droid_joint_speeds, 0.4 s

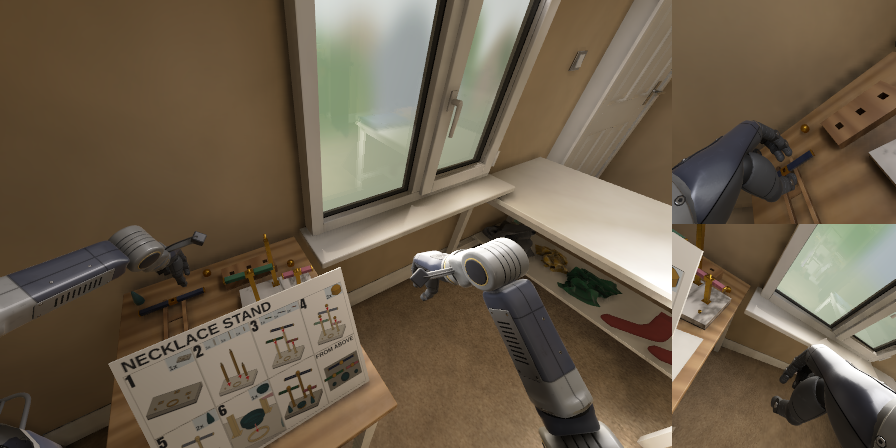R joints 41 40 -53 108 32 -91 11, 504 -164 930, 0 0 -100, 95 30 0, 11, tips 15 29 124, 15 65 125, 6 43 74, -10 40 66, -22 39 60. L joints 71 89 -107 85 58 -51 62, 534 454 879, -3 -2 -100, -85 -53 3, 24, tips 14 -27 124, 24 -67 126, 7 -66 125, -10 -40 66, -21 -40 59. Torso joints 562. Base. Head 4 39. Camera 119 7 1434, 77 6 -63, 7 -100 0

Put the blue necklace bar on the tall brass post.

[0.00, -0.01, -0.01, 0.00, -0.01, 0.01, -0.01, 0.89, 0.000, 0.000, 0.000, 0.000, 0.000, 0.000, 0.000, 0.000, 0.000, 0.000, 0.000, 0.000, 0.000, 0.000, 0.000, 0.07, -0.30, -0.15, -0.58, 0.01, 0.48, -0.42, 0.75, 0.000, 0.000, 0.000, 0.000, 0.000, 0.000, 0.000, 0.000, 0.000, 0.000, 0.000, 0.000, 0.000, 0.000, 0.000, 0.004, 0.000, 0.000, 0.000, 0.00, 0.00]
